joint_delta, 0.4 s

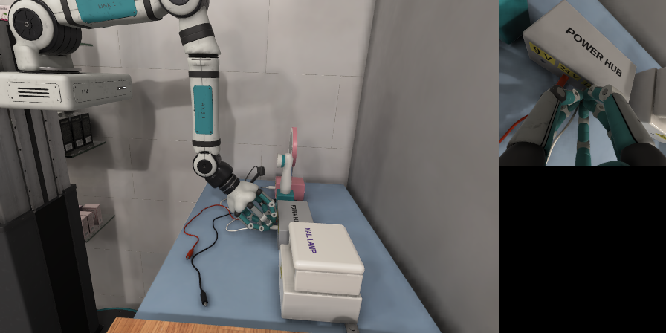R joints 0 71 108 -1 -44 108, 636 3 46, 71 1 -70, -20 -95 -22, 8, tips 0 -12 145, 12 -4 145, 5 7 144, -7 13 147, -12 -5 146. Torso joints 931. Base. Camera 610 -741 467, -4 95 -32, 100 6 4

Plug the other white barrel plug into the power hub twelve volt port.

R500487519500492500516t500493502i506498502m506508503r496504500l494499501 B500500500
